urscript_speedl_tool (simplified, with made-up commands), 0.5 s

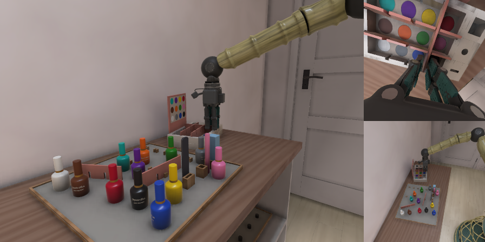R 121 191 799, 0 100 1, 44 -1 90, 17. Camera 256, -1 21 98, 100 3 0

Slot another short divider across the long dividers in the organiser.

speedl(in_tool([0.000, 0.000, -0.022, 0.00, 0.00, 0.00]), a=5)
rq_move(216)
